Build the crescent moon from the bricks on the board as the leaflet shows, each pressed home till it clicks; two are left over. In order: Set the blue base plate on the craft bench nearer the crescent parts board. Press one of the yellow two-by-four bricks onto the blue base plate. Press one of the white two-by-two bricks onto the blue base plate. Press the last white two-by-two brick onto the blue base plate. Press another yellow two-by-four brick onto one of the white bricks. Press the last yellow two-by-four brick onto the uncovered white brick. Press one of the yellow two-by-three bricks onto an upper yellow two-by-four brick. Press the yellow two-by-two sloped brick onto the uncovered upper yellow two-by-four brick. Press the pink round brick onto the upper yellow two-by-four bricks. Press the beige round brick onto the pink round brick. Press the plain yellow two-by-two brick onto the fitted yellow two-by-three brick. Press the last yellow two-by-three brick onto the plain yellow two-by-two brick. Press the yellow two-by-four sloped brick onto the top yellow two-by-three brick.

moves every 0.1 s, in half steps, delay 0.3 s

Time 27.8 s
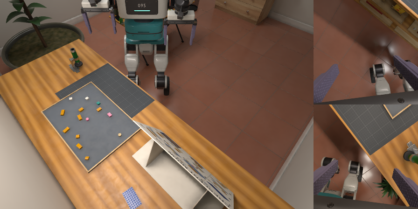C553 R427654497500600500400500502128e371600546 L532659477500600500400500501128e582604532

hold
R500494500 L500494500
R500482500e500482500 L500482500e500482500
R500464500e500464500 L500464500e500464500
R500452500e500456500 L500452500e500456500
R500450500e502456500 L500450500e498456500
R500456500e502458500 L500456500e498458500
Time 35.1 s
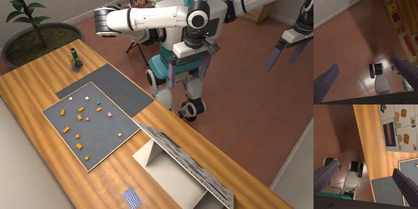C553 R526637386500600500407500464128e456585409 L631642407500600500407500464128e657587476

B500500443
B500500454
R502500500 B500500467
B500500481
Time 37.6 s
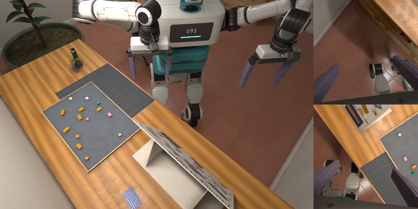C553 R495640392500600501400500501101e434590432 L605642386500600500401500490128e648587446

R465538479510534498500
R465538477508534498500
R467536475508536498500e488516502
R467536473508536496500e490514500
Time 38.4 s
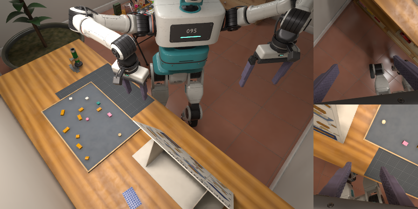C553 R480657382508599513415500553067e427599431 L605642386500600500401500490128e648587446

R469530465506534494500
R471528463506534494500
R473526459506536492500
R475524457504536492500
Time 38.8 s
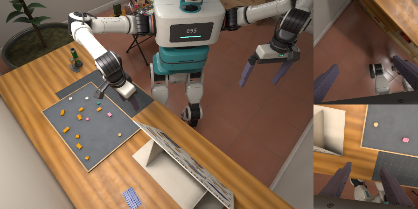C553 R473664374517597516433500574067e426604430 L605642386500600500401500490128e648587446

R481524452504534492500
R489524448504534492500e514510484
R495524446502536492500e516508480
R499524446502536492500
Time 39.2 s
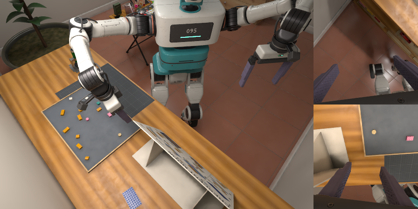C553 R467670365527595514455500589067e427608427 L605642386500600500401500490128e648587446

R503524446502534490500
R507524444500534490500
R507526444500536490500
R507526444500536490500
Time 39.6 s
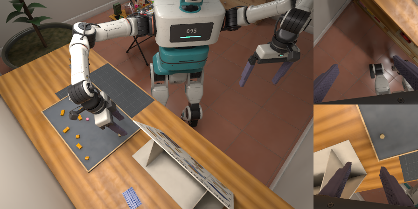C553 R467675353537593508480500598067e431611422 L605642386500600500401500490128e648587446

R509526444498536490500
R509526444498536492500
R509526444498534492500
R509526444496534490500
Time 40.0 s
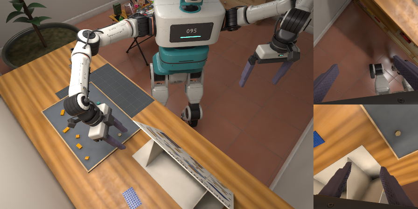C553 R469681340545589497508500600067e434616417 L605642386500600500401500490128e648587446

R509528444496536490500
R507528444496536490500
R507528444496536492500
R505528444494536492500e510512490
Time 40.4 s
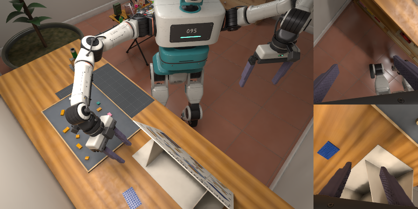C553 R471687328548586483534500594067e437621414 L605642386500600500401500490128e648587446

R507526444492536492500
R505528446494536492500
R505528446494534492500
R503528444492534494500
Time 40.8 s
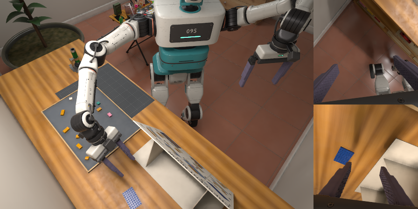C553 R472693316547582467558500581067e439625412 L605642386500600500401500490128e648587446

R503528444492536494500
R503528446492534494500
R501522456492528496500
R501516470494520498500
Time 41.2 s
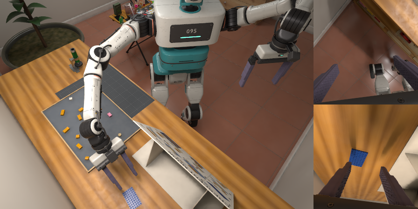C553 R473700304540578451578499563067e443629409 L605642386500600500401500490128e648587446

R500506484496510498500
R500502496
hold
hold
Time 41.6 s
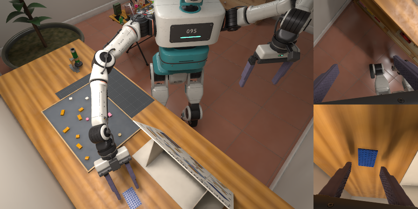C553 R474703296534574442586500550067e447632407 L605642386500600500401500490128e648587446

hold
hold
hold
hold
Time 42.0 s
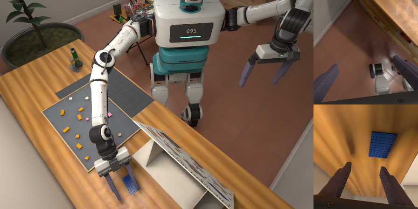C553 R473703297534574442586500550067e447632408 L605642386500600500401500490128e648587446

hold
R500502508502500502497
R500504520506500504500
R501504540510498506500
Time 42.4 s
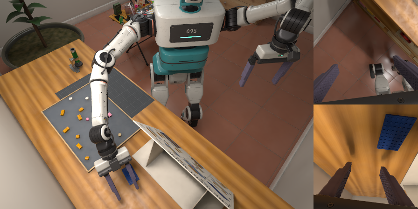C553 R473703297534574442586500550067e447632408 L605642386500600500401500490128e648587446

R501506558512496508500
R502508566514496508500e465468525
R502510564516496508500e469484523
R503506548512496506500e476494517
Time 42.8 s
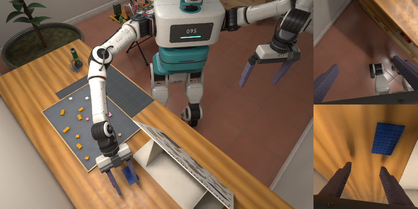C553 R474704305531579447586501551064e442626410 L605642386500600500401500490128e648587446

R503504528508498504500e486496512
R500502512
hold
R500502502
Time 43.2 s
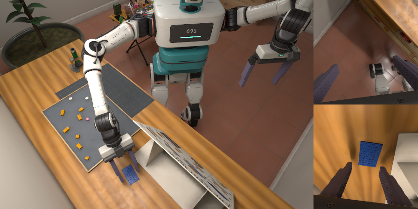C553 R474705315529584454585500553064e437623414 L605642386500600500401500490128e648587446

hold
R500498500
hold
hold
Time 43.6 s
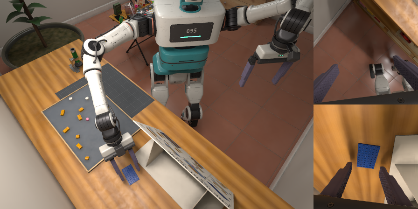C553 R474706316528585455585500553064e436623414 L605642386500600500401500490128e648587446

R500510500
R500518500
R500520500
R500518498
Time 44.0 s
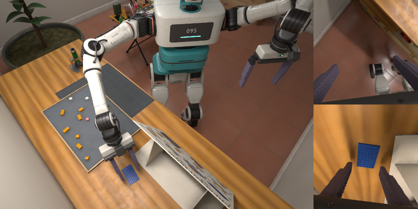C553 R474706316528585455585500553064e436623414 L605642386500600500401500490128e648587446

R500518500
R500514500
R500508500
hold
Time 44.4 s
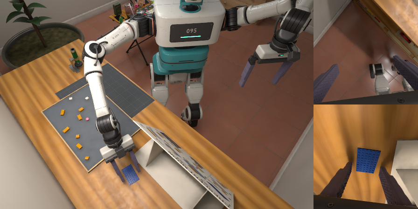C553 R474711316529585455585500553064e437626414 L605642386500600500401500490128e648587446

hold
R500500500500498500460
R500500500500498500460
R500500500500500500460
hold
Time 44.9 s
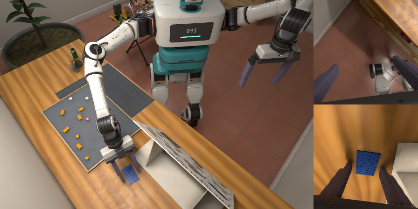C553 R474712316528585455585500553064e437626413 L605642386500600500401500490128e648587446

R500500500500500500460
R500500500500500500490
R500500500500500500490
R500500500500500500490
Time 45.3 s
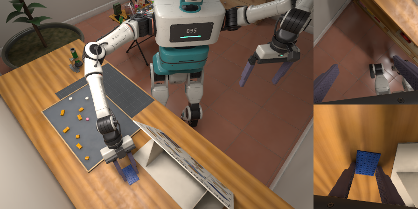C553 R474712316529585455584500554047e437626413 L605642386500600500401500490128e648587446

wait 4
R498488502
R494476508
R489464522500492500500
R485456536500484500500
R483454544500478500500
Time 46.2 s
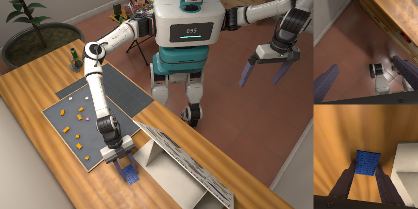C553 R473710316529585455584500554047e436625414 L605642386500600500401500490128e648587446

R485456548502474500500
R491456556502470500500
R498454566500466500500
R504460576500464500500
